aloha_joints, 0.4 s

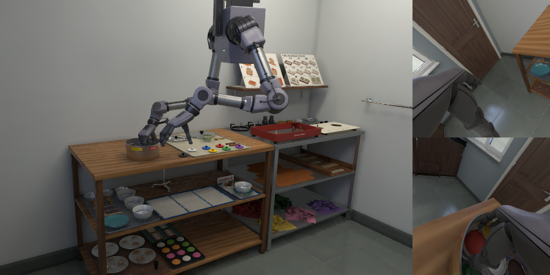R joints 3 -2 80 30 -60 -51, 441 -163 61, -5 7 -100, 74 68 1, 40, tips 15 9 125, 24 84 126, 5 45 68, -12 41 59, -27 39 55. L joints -26 25 126 13 -62 16, 353 346 232, 0 0 -100, -100 0 0, 96, tips 15 12 123, 26 -105 124, 5 -106 125, -16 -106 122, -40 -102 103. Torso joints 695. Base. Camera 538 1697 593, -22 -95 -24, -98 22 3
[-0.447, 0.430, 2.201, 0.219, -1.081, 0.282, 1.00, 0.015, 0.012, 0.123, 0.026, -0.105, 0.124, 0.005, -0.106, 0.125, -0.016, -0.106, 0.122, -0.040, -0.102, 0.103, 0.044, -0.042, 1.400, 0.516, -1.045, -0.897, 0.42, 0.015, 0.009, 0.125, 0.024, 0.084, 0.126, 0.005, 0.045, 0.068, -0.012, 0.041, 0.059, -0.027, 0.039, 0.055, 0.695, 0.000, 0.000, 0.000]

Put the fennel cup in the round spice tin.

[-0.448, 0.428, 2.202, 0.218, -1.081, 0.281, 1.00, 0.015, 0.012, 0.123, 0.026, -0.105, 0.124, 0.005, -0.106, 0.125, -0.016, -0.106, 0.122, -0.040, -0.102, 0.103, -0.033, 0.059, 1.679, 0.640, -1.336, -0.973, 0.47, 0.015, 0.006, 0.125, 0.024, 0.087, 0.126, 0.005, 0.044, 0.073, -0.011, 0.040, 0.066, -0.027, 0.038, 0.059, 0.695, 0.000, 0.000, 0.000]
